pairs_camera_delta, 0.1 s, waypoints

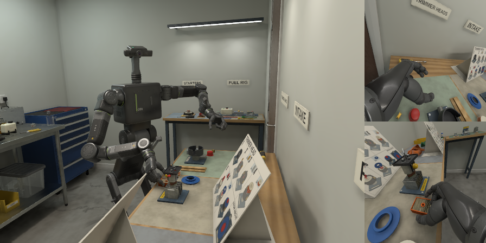R -81 282 1203, 70 71 -9, -32 20 -93, 38, tips 15 11 125, 15 83 125, 6 44 75, -10 40 66, -21 39 59. L 213 40 1550, -20 73 -66, -96 -3 26, 55, tips 15 -12 125, 24 -82 126, 7 -82 125, -10 -41 66, -21 -39 59. Base. Camera 1420, -3 -98 -20

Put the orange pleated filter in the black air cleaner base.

R: position x=+0 y=+3 z=+0 rotation rx=-0.2 ry=-0.4 rz=+0.1 grip=+1 thumb thumb_x=+0 thumb_y=+0 thumb_z=+0 index index_x=+0 index_y=-1 index_z=+0 middle middle_x=+0 middle_y=+1 middle_z=+0 little little_x=+0 little_y=+0 little_z=+2 | L: position x=-1 y=+0 z=+0 rotation rx=+0.2 ry=+0.5 rz=+0.0 grip=+1 thumb thumb_x=+0 thumb_y=+0 thumb_z=+0 index index_x=+0 index_y=+0 index_z=+0 middle middle_x=+0 middle_y=+0 middle_z=+0 ring ring_x=+0 ring_y=+0 ring_z=+0 little little_x=+0 little_y=+0 little_z=+0 | base forward=+0 left=+0 turn_left=+0.0
